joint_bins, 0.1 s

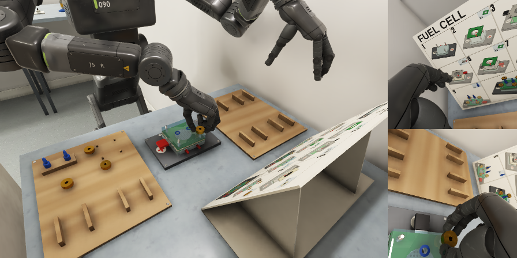R joints 76 20 -90 79 82 -46 -7, 516 36 62, 0 0 -100, 42 91 0, 17, tips 16 31 124, 24 62 125, 6 64 125, -10 41 62, -21 39 56. L joints 66 23 -36 81 24 -100 43, 618 225 235, 0 -1 -100, -94 -33 0, 96, tips 15 12 123, 21 -106 124, 4 -106 125, -13 -107 122, -28 -105 102. Torso joints 356. Base. Camera 889 -249 446, -63 45 -64, 56 83 3

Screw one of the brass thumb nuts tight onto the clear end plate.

125 127 130 136 98 117 173 6 127 127 128 128 128 128 128 128 128 128 128 127 128 128 128 128 128 128 128 128 128 128 255 128 128 128 128 128 128 128 128 128 128 128 128 128 128 128 128 128 128 128
